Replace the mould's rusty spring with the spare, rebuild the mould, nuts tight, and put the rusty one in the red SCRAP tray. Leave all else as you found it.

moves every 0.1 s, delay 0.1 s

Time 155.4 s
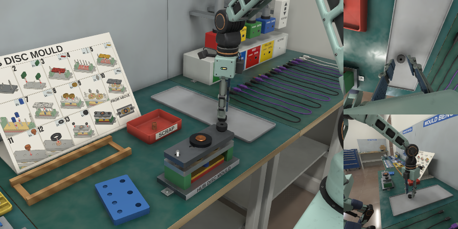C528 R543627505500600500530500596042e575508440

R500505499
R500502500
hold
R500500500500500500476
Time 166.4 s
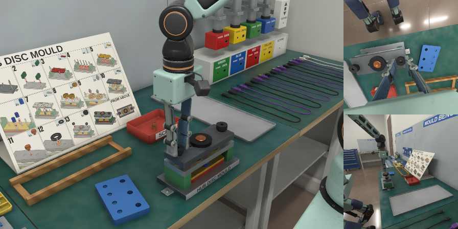C528 R504607423500600500435500424027e575489406

hold
hold
hold
R500499500500524500500
R500500500500549500500
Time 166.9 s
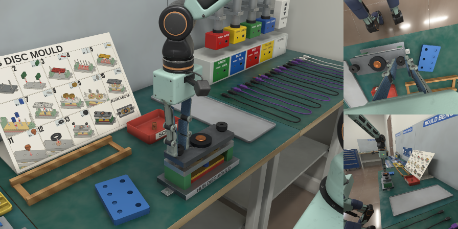C528 R504607423500600500425500434027e575489405

R500500500500559500500
R500500500500560500500
R500500500500560499500
R500500500500560499500
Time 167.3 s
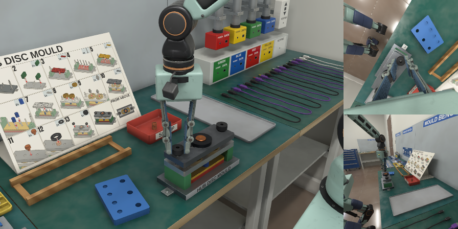C528 R504607423500600500400500506027e574488402

R500500500500560499500
R500500500500559499500
R500500500500559499500
R500500500500559499500
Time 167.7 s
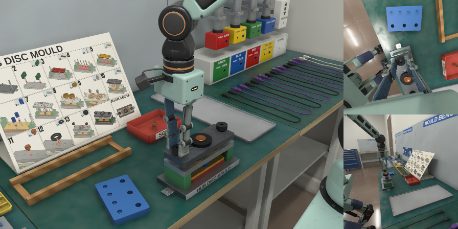C528 R504607423500600500451500587027e573488399

R500500500500560499500
R500500500500561499500
R500500500500559500500
R500500500500560500500
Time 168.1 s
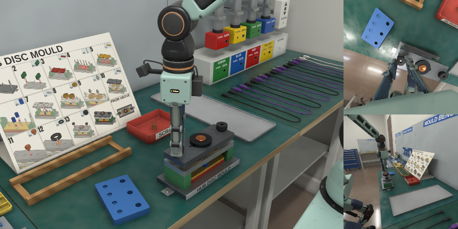C528 R504607423500600501537500593027e572487397

R500500500499560500500
R500500500499560500500
R500500499500559499500
R500500499500560499500
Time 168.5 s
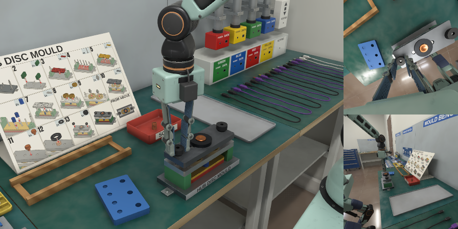C528 R504607423500600500592500539027e571487395

R500500499500560500500e500500501
R500500499500560500500
R500500500499559500500
R500500500500560500500
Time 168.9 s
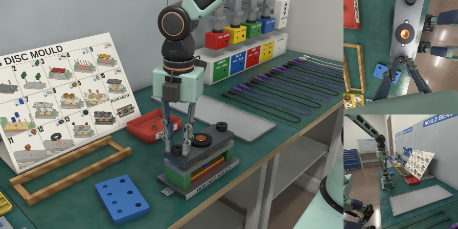C528 R504607423500600500588500453027e571487395

R500500499500560499500
R500500500499557500500
R500500500500546500500
R500500500500533500510
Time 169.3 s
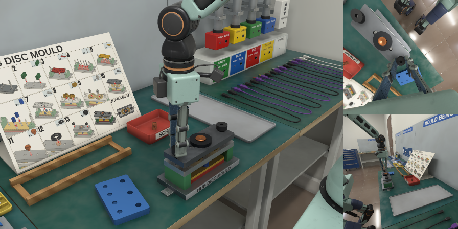C528 R504607423500600501516501401027e570487393

R500500500499517500508
hold
R500500500
hold
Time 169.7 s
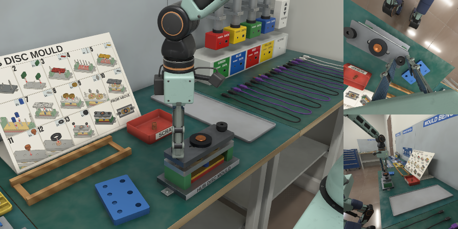C528 R504607423500600500501500400035e570487393

hold
R500500500500475500500
R500500500500450500500
R500500500500441500500
R500500500500441500500
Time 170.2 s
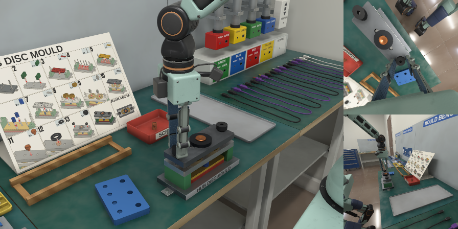C528 R504607423500600500547500412035e570487394

R500500500500441501500
R500500500500441501500
R500500500500441500500
R500500500500441500500
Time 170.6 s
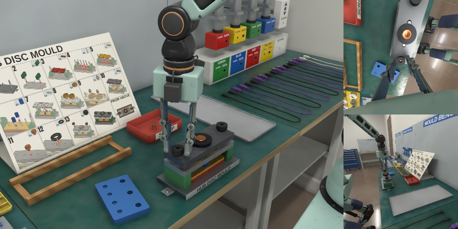C528 R504607422500600500600500491035e571487395

R500500500500441500500
R500500500500440500500
R500500500500440500500
R500500500500441500500
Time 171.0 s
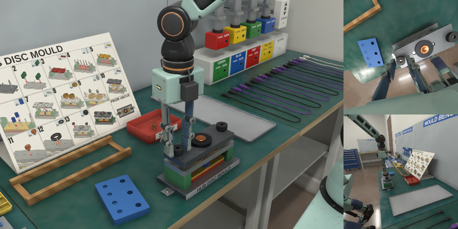C528 R504607422500600500577500564035e571487396

R500500500500441500500
R500500500499440500500
R500500500499440500500e504501507
R500500500500441501500
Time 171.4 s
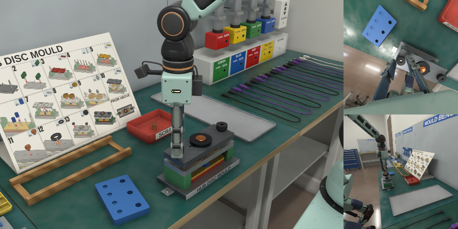C528 R504607422500600500499500600035e572488397

R500500501500440501500
R500500500500441500500
R500500500500440500500
R500500500500440500500
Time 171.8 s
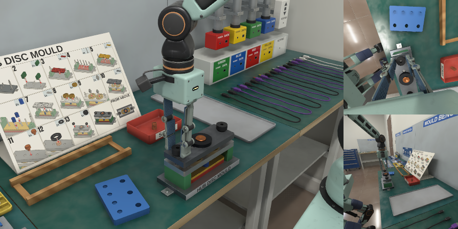C528 R504607423500600500421500561035e573488400

R500500500500441501500
R500500500500441501500
R500500500500440500500e504501511
R500500500500443500500
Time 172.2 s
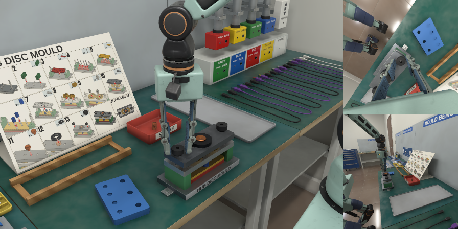C528 R504607422500600500403500477035e574488402

R500500501500453500500
R500500500500467500483
R500500500500482500500
R500500500
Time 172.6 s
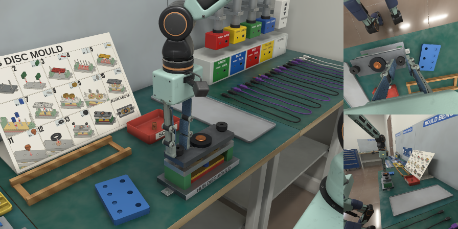C528 R504607423500600500435501424027e576489407

hold
hold
hold
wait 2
R500500500500525500500
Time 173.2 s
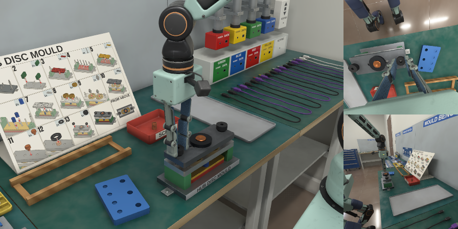C528 R504607423500600500436501423027e576489407

R500500500500550500500
R500500500500559500500
R500500500500559500500
R500500500500559500500
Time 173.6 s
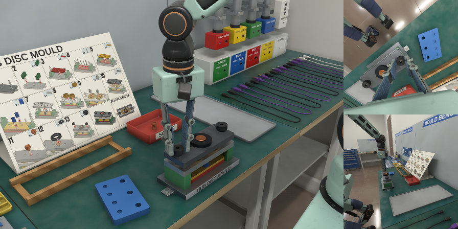C528 R504607423500600500402500483027e574488402

R500500500500559499500
R500500500500561499500
R500500500500560500500
R500500500500560499500
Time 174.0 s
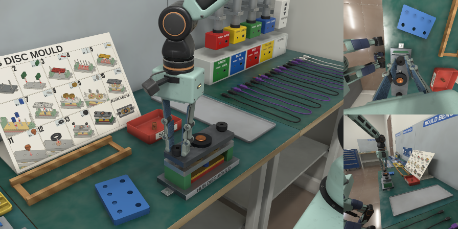C528 R504607423500600500424500566027e573488399

R500500500500560499500
R500500500500559500500
R500500500500559500500
R500500500500560500500
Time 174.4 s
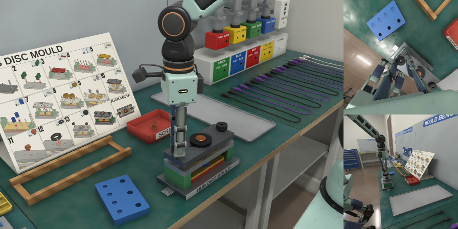C528 R504607423500600500503500600027e572488397

R500500500500560500500
R500500500500560500500
R500500500500560499500
R500500500500560499500
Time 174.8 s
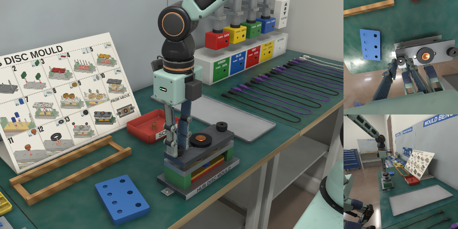C528 R504607423500600500573500568027e572487396

R500500500500560500500
R500500500500560500500
R500500500500559499500
R500500500500560499500
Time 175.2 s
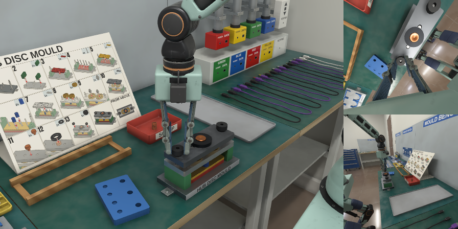C528 R504607423500600500597500475027e571487394

R500500500500559499500
R500500500500560499500
R500500500500558500500
R500500500499547500500
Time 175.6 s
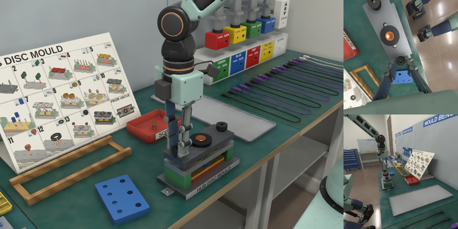C528 R504607423500600501542501409027e570487393

R500500500499533500510
R500500500500518500508
hold
hold
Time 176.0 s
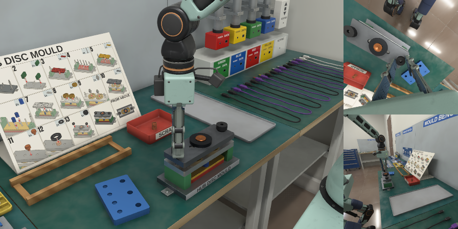C528 R504607423500600501501501400035e570487392

R500500500499500500500
hold
hold
R500500500500475500500e502500505
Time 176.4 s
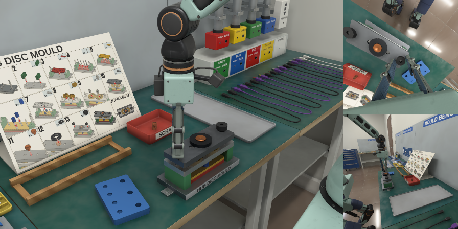C528 R504607423500600500500500400035e570487392

R500500500500450500500
R500500500500440500500
R500500499500441500500
R500500500500441500500
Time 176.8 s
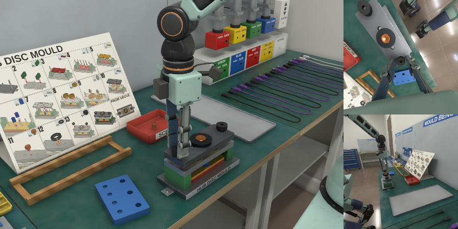C528 R504607422500600500556500417035e570487394

R500500500500440500500
R500500500499440501500
R500500500499441501500
R500500500500441500500
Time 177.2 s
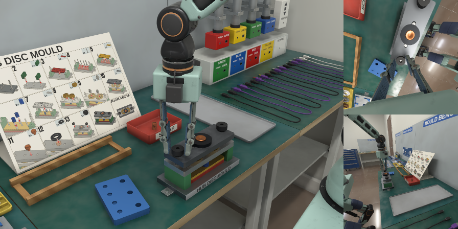C528 R504607422500600500600500492035e571487395

R500500500500441500500
R500500500500440500500
R500500500500440500500
R500500500500440500500
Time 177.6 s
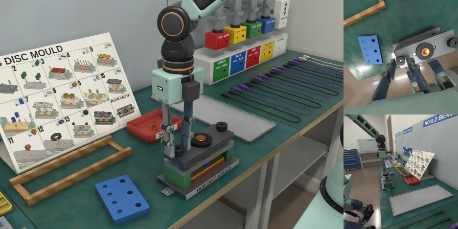C528 R504607423500600500561500579035e571488397

R500500500500440501500
R500500500500440501500
R500500500500440500500
R500500500500441500500
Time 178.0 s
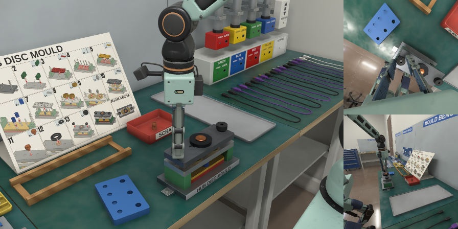C528 R504607423500600500476500597035e572488398

R500500500500440500500e504501508
R501500500500441500500
R500500501500441500500
R500500500500440500500
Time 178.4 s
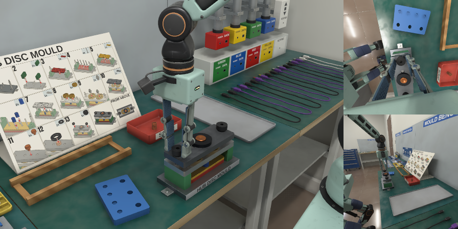C528 R504607423500600500410500543035e574488401

R500500500500440500500
R500500500499440500500
R500500500499442501500
R500500500500453501500
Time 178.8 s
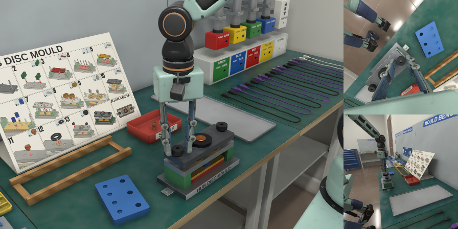C528 R504607423501600500406501466035e574489404

R500500500500467500483
R500500500500482500500
R500500500500494500500
hold
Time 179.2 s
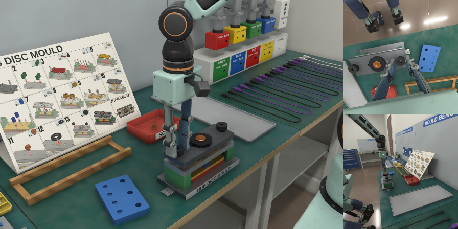C528 R504607423500600500436500423027e575489406

hold
hold
hold
hold
R500500500500525500500
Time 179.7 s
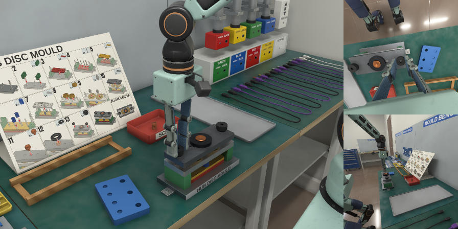C528 R504607423500600500436500423027e575489406

R500500500500549500500
R500500499500559500500
R500500499500559499500
R500500499500559499500
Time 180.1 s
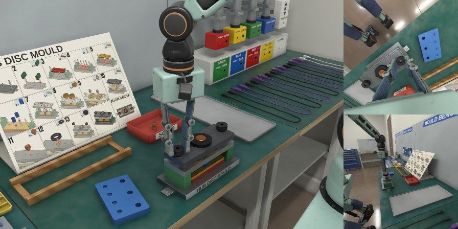C528 R504607423500600500402500481027e574488402

R500500500500560499500
R500500500500559499500
R500500500500560499500
R500500500500560499500
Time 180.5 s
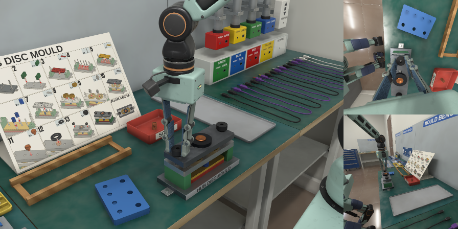C528 R504607423500600500417499556027e573488400

R500500500499560499500
R500500500499560499500
R500500500499560499500
R500500500499559500500
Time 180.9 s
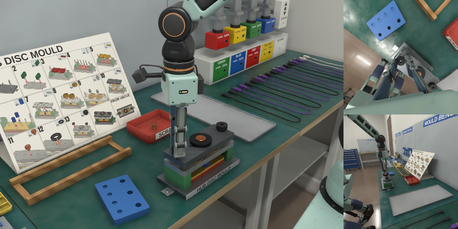C528 R504607423500600501492499600027e572488398

R500500500500559500500
R500500500500559500500
R500500500500560500500
R500500500500559500500
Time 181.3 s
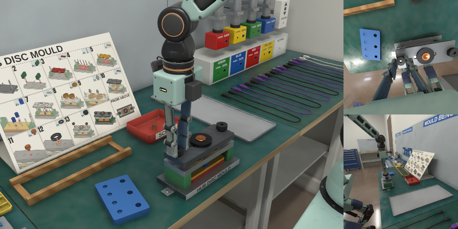C528 R504607423500600500573500569027e571487396

R500500500500560500500
R500500500500561500500
R500500500500560500500
R500500500500560500500
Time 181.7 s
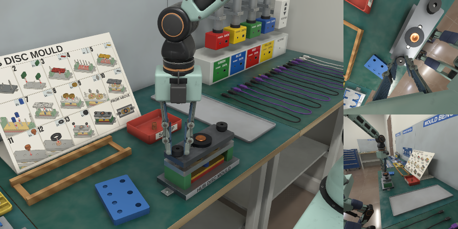C528 R504607423500600500599500487027e571487394

R500500500500560500500
R500500500500560500500e499500501
R500500500500558500500
R500500500499548500500
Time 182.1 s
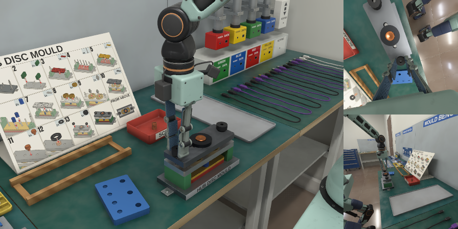C528 R504607423500600501552501415027e570487393

R500500500499534500510
R500500500500519500508
hold
hold
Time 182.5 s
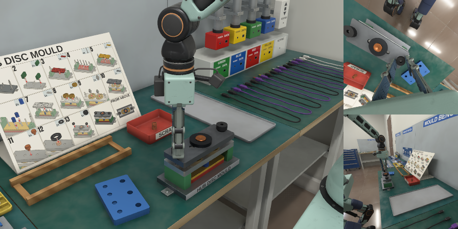C528 R504607423500600501501501400035e570487393

hold
hold
R500500500499476500500
R500500500499453500500
